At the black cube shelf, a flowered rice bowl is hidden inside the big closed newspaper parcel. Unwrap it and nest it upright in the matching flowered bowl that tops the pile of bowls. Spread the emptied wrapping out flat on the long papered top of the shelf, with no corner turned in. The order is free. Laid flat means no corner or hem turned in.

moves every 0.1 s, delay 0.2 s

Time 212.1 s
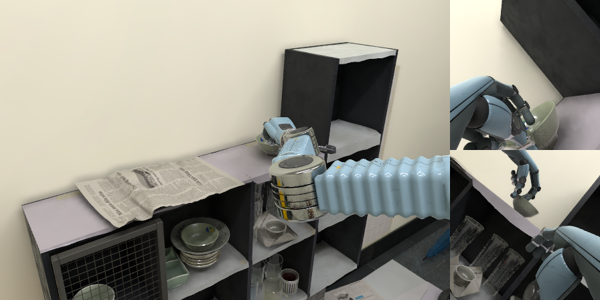C524 R607642498465590526428457554108t517510620i525670618m507671618r489671613l472667591e722600447 L541609517492590543516543411036t516437627i525385627m506385627r491437571l480440563e532575391

hold
hold
Lt500496499i500505500m500505500
hold
Lt500495499i500505500m500505500
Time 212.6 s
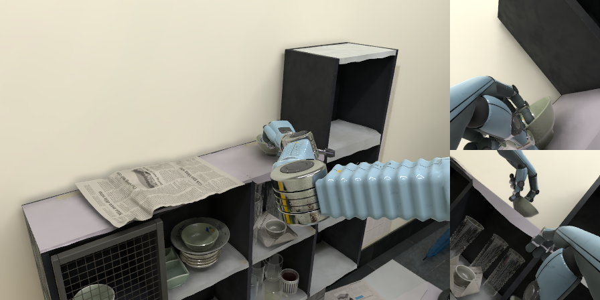C524 R607642498465590526428457554108t517510620i525670618m507671618r489671613l472667591e722600447 L541611517492590543516544411036t516437627i525385627m506385627r491437571l480440563e533576391

Lt500496502i500505500m500505500
Lt500496500i500505500m500505500
Lt500495499i500505500m500505500
Li500505500m500505500
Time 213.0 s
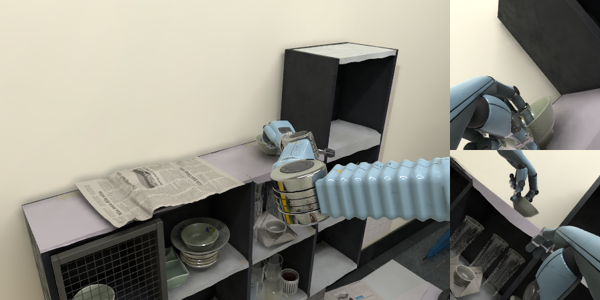C524 R607642498465590526428457554108t517510620i525670618m507671618r489671613l472667591e722600447 L541611517492590543516544411023t517431627i526392627m506392627r491437571l480440563e533576391

Li500505500m500504500
Li500505500m500504500
Li500505500m500504500
Lt499495499i500505500m500504500
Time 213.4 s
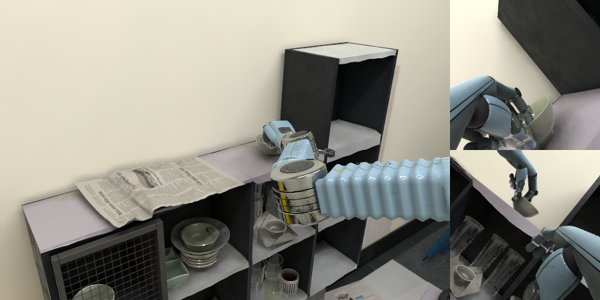C524 R607642498465590526428457554108t517510620i525670618m507671618r489671613l472667591e722600447 L541611517492590543516544411011t517425627i526398627m506398627r491437571l480440563e533576391

Lt499495500i500505500m500504500
Lm500504500
Li499502500m500501500
Lt501492496i498506498m500504498r499500497l500499497
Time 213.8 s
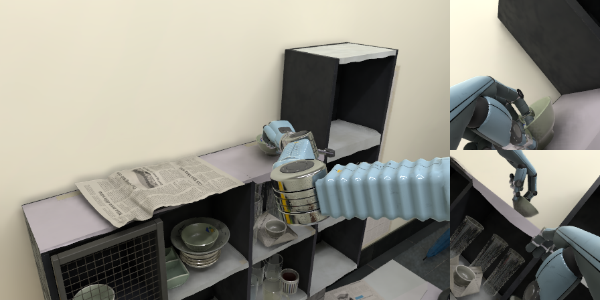C524 R607642498465590526428457554108t517510620i525670618m507671618r489671613l472667591e722600447 L540611517492590543516544411002t516422626i526404627m506403627r491437571l480440563e533576391

Lt502484492i497510496m500508496r500501496l501500496
Lt502483491i498511495m499510495r500500496
Lt502485493i498510496m499509496r500500496l501500496
Lt502489496i499507498m499507498r499500496
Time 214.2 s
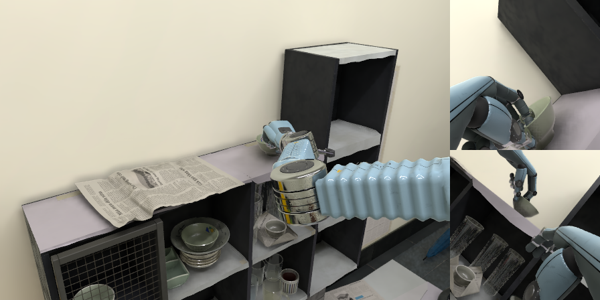C524 R607642498465590526428457554108t517510620i525670618m507671618r489671613l472667591e722600447 L540611517492590543516544411000t516420625i525406627m507404626r491438569l479439560e533576391

Lr499500496l501500497
Lr500500496l500500497
L500498499501500500500m500506498r500500496l500500497
L501488498504500501500
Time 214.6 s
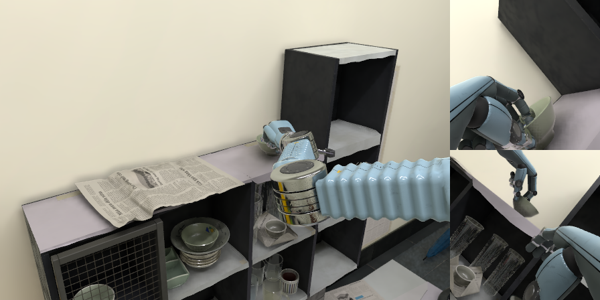C524 R607642498465590526428457554108t517510620i525670618m507671618r489671613l472667591e722600447 L541610517492590543516544412000t516421626i526406627m506405626r491438564l479439556e533577391

L502478494507500502500r499499498l500499497
L501475484510500502500e494510479
L498478473510500502500e492514469
L494487460508500501500t502488495i497509497m499509496r500498499l501499499e491516458
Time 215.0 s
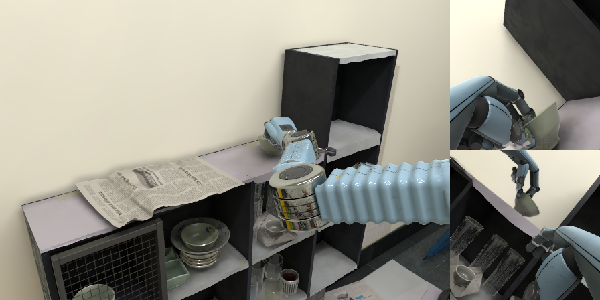C524 R607642498465590526428457554108t517510620i525670618m507671618r489671613l472667591e722600447 L541606516491587548515549414000t516420625i526406627m507404627r491438560l478439553e532579389

L491497451505500501500t502486493i497510496m499510495
L489502447504501501500t502484493i497511496m498511495r500498499
L489502447504501500500r499498499
L489502447504500500500
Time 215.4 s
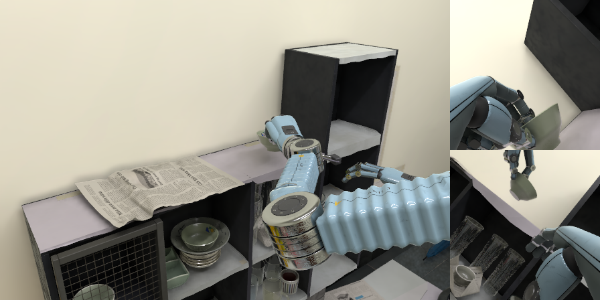C524 R607642498465590526428457554108t517510620i525670618m507671618r489671613l472667591e722600447 L539600501489581558515559420000t516419625i525406627m508404627r491437559l478437551e528584371

L489503447504500501500
L489503447504501501500
L489503447504501500500e516507444
L490503447504500500500e522507445
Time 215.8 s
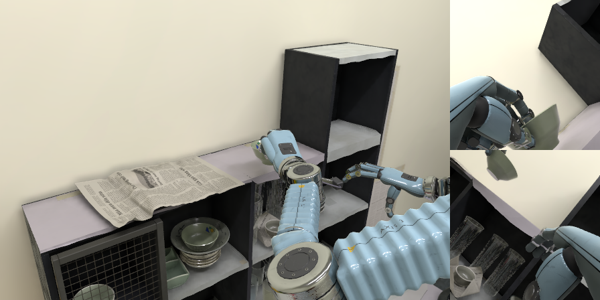C524 R607642498465590526428457554108t517510620i525670618m507671618r489671613l472667591e722600447 L533600478488577562514563424000t515419625i525405627m506404627r490435558l478437551e529590346

L490506448504500501500
L490518454503498501500
L490532463502496500500
L491543476502495500500
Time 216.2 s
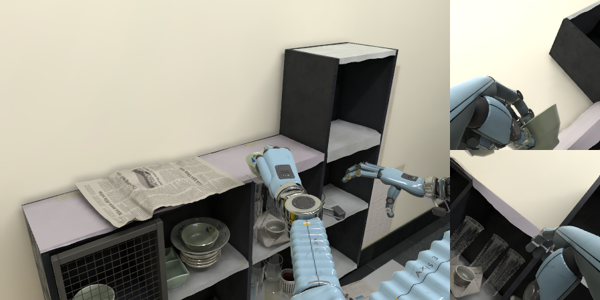C524 R607642498465590526428457554108t517510620i525670618m507671618r489671613l472667591e722600447 L529602455488573567513568428000t515419625i525405627m506404627r490435558l478437551e539594322

L493550486501494500500
L493554492500493500500
L492552494500493500500
L485547499500493500500
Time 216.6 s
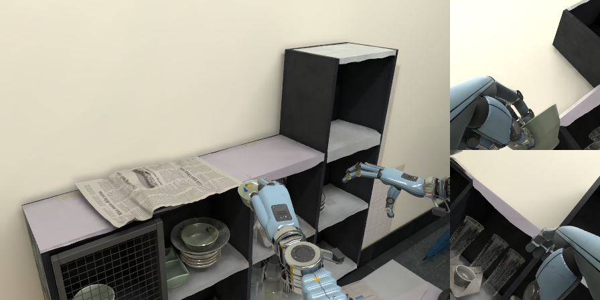C524 R607642498465590526428457554108t517510620i525670618m507671618r489671613l472667591e722600447 L525619443483572567517570430000t515419625i525405627m506404627r490435558l478437551e559611315

L475541506500492500500
L467532513500491500500
L463523518499491500500
L464516521499492500500
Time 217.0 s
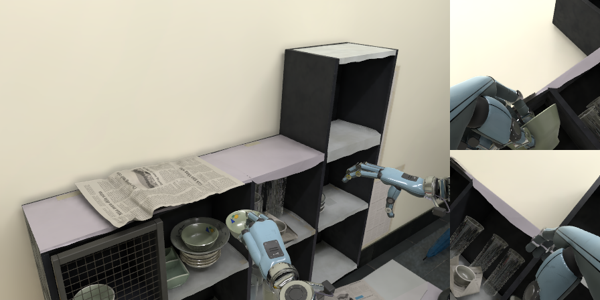C524 R608642498465590526428457554108t517510620i525670618m507671618r489671613l472667591e722600447 L517640443476572565525570433000t515419625i525405627m506404627r490435558l478437551e576625326

L466512524499493500500
L472509527
L478505530499498500500e487497539
L482503528
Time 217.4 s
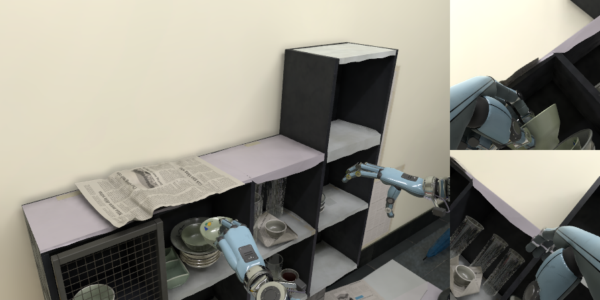C524 R607642498466590526428457554108t517510620i525670618m507671618r489671613l472667591e722600447 L501649452469572562532569436000t515419625i525405627m506404627r490435558l478437551e574628344

L486501524499499500500
L492499514
hold
hold
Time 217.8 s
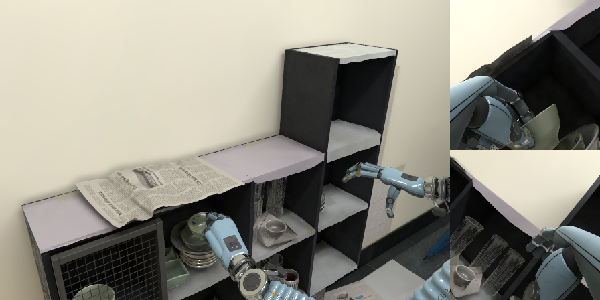C524 R607642498465590526428457554108t517510620i525670618m507671618r489671613l472667591e722600447 L494652464468573561534568435000t515419625i525405627m506404627r490435558l478437551e568626360

hold
hold
hold
hold
L499498499
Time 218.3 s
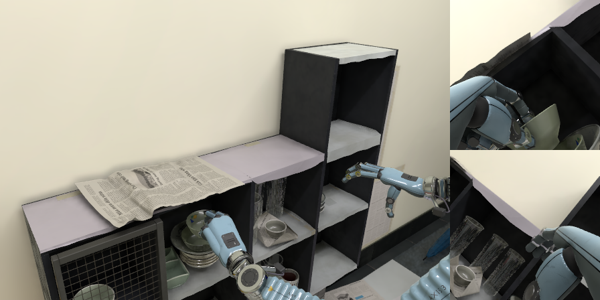C524 R607642498465590526428457554108t517510620i525670618m507671618r489671613l472667591e722600447 L493651465468573560534568435000t515419625i525405627m506404627r490435558l478437551e568626361

hold
hold
hold
L496501509500500499500
L492503517499500498500
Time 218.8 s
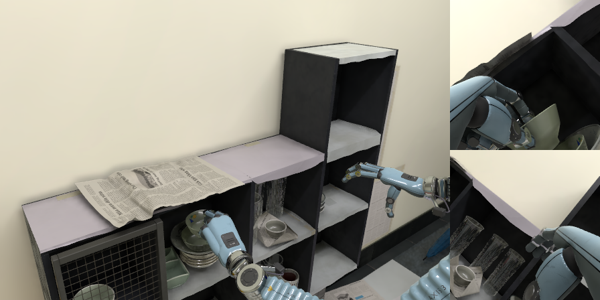C524 R607642498465590526428457554108t517510620i525670618m507671618r489671613l472667591e722600447 L493651465468573560534568435000t515419625i525405627m506404627r490435558l478437551e567626361

L490505520497500498500
L491507518496500498500
L493509513495500497500
L496512509493500496500
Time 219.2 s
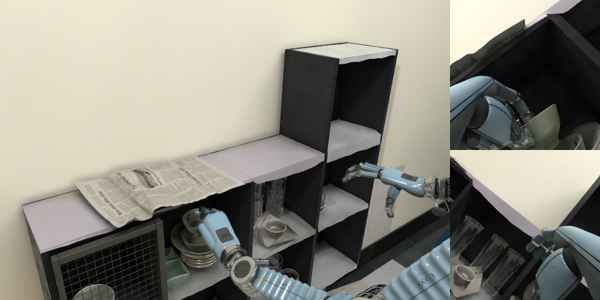C524 R607642498465590526428457554108t517510620i525670618m507671618r489671613l472667591e722600447 L489653472470576558536565433000t515419625i525405627m506404627r490435558l478437551e564623367

L497512505493500497500
L498510503493500497500
L499508502493500497500
L499507501494500497500
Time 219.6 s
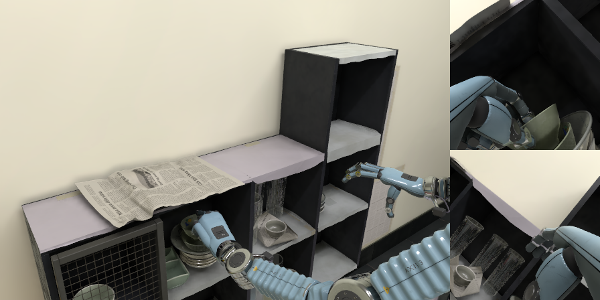C524 R607642498465590526428457554108t517510620i525670618m507671618r489671613l472667591e722600447 L488659475474582550538557427000t515419625i525405627m506404627r490435558l478437551e559619372

L499504500497500498500
L500501499499500499500t502486493i498512495m500511495
hold
hold
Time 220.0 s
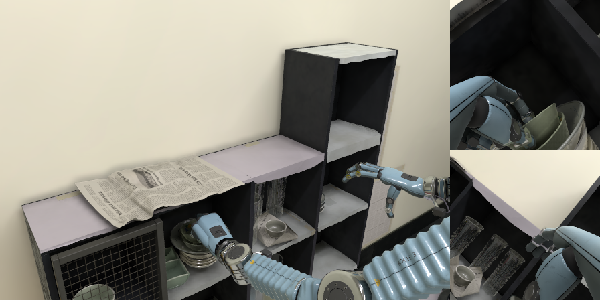C524 R607642498465590526428457554108t517510620i525670618m507671618r489671613l472667591e722600447 L487662476478587544541550423000t515419625i525405627m506405627r490435558l478437551e554616371

Lt502489495i498508496m500508496
Lt501496499i499503499m500503499
Lt500500501i500499500m500499500l500500501
Lt499506500i500496500m499497500l500500501
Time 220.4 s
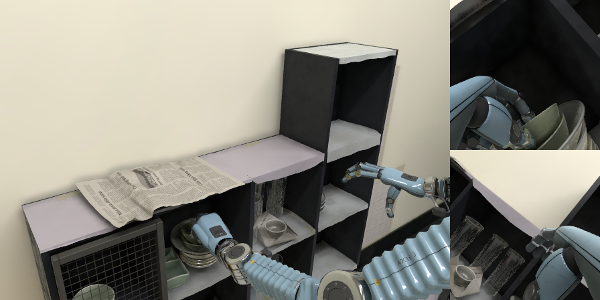C524 R607642498465590526428457554108t517510620i525670618m507671618r489671613l472667591e722600447 L487662475477587544541549423000t515420625i525406627m506405627r490435558l478437551e554616370

Lt500506500i500495500m499495500l501500500
Lt501513501i502477500m499477500r500503504l501502504
Lt502519500i500478500m501479500r500501504l501500504
Lt501517500r500501508l501501507
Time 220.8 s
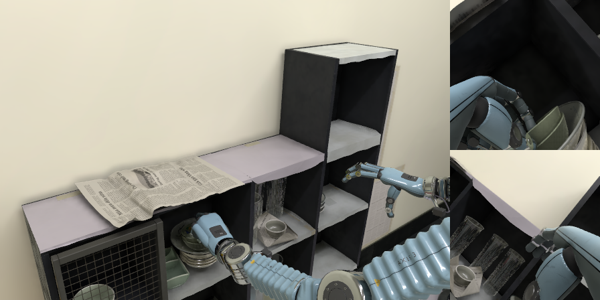C524 R607642498465590526428457554108t517510620i525670618m507671618r489671613l472667591e722600447 L487662475477587544541549423010t515426626i525400627m505399627r490435558l478437552e554616370

Lt500509501l501499504
Lt500499501i500499500r500500503l501500502
Lt500497498r500500503l501500502
Lt500496497
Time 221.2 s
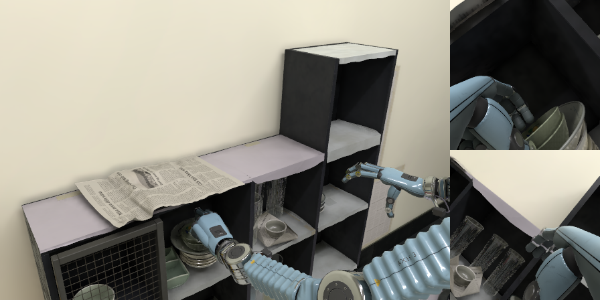C524 R607642498465590526428457554108t517510620i525670618m507671618r489671613l472667591e722600447 L487662476477587544541550423048t516445630i525380627m506381627r490437566l478438559e554616370

Lt500499499r500500503l501500502
L500500500r500500503
L500499500l501500501
L500491500t500501500r500500502l501501501
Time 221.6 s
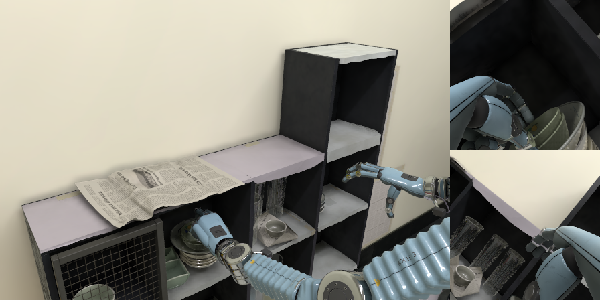C524 R607642498465590526428457554108t517510620i525670618m507671618r489671613l472667591e722600447 L487662475477587544541550423044t516441627i525380627m506381627r490437569l479438561e554616371

L500483499
L502480494
L507481487
L513486476499500499500l501500500
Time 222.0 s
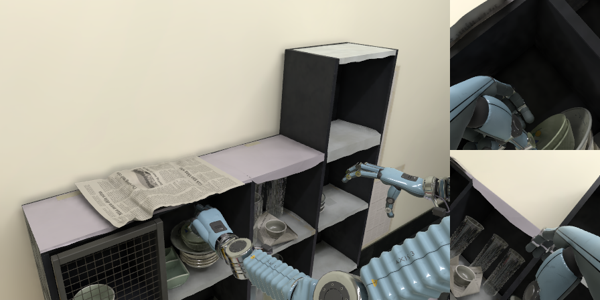C524 R607642498465590526428457554108t517510620i525670618m507671618r489671613l472667591e722600447 L487657475477587544541549423045t516442627i525380627m506381627r491437572l479439562e551615367

L518491466
L521494462499501499500
L521494462499501499500e497489454
L520494462499500499500
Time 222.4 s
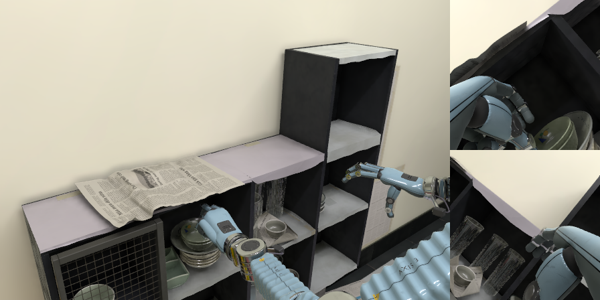C524 R607642498465590526428457554108t517510620i525670618m507671618r489671613l472667591e722600447 L494652463478588543542548423045t516442627i525380627m506381627r491437572l479439562e545611350

L519494463499500499500
L517495469499501500500
L512495477499501500500
L506497488
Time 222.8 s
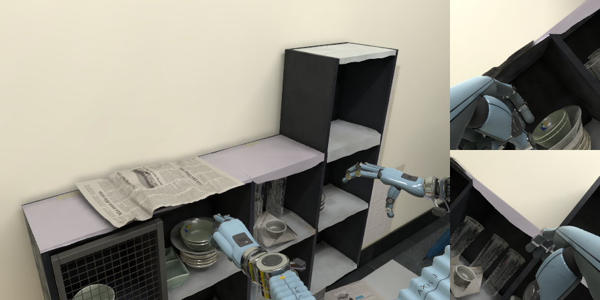C524 R607642498465590526428457554108t517510620i525670618m507671618r489671613l472667591e722600447 L503649447479589541542546422045t516442627i525380627m506381627r491437572l479439562e545607330

L501499496
hold
hold
hold
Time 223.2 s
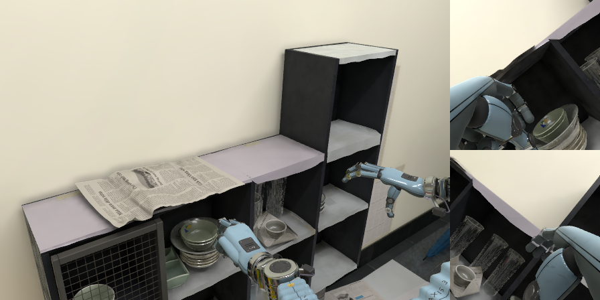C524 R607642498465590526428457554108t517510620i525670618m507671618r489671613l472667591e722600447 L505648442479589541542546421045t516442627i525380627m506381627r491437572l479439562e547605324

hold
hold
hold
hold
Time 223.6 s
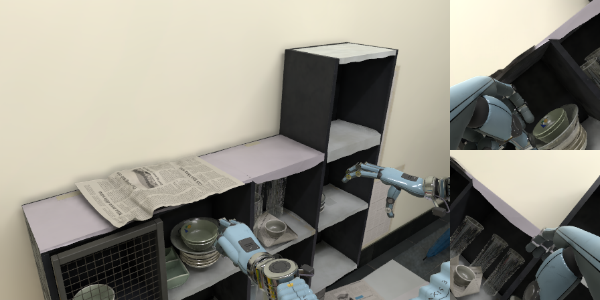C524 R607642498465590526428457554108t517510620i525670618m507671618r489671613l472667591e722600447 L505648442479589541542546421045t516442627i525380627m506381627r491437572l479439562e547605324

hold
hold
hold
hold
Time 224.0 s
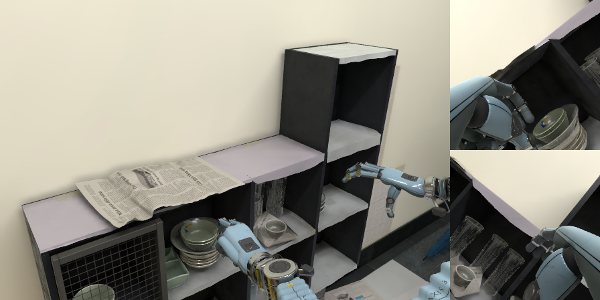C524 R607642498465590526428457554108t517510620i525670618m507671618r489671613l472667591e722600447 L505648442479589541542546421045t516442627i525380627m506381627r491437572l479439562e547605324

done
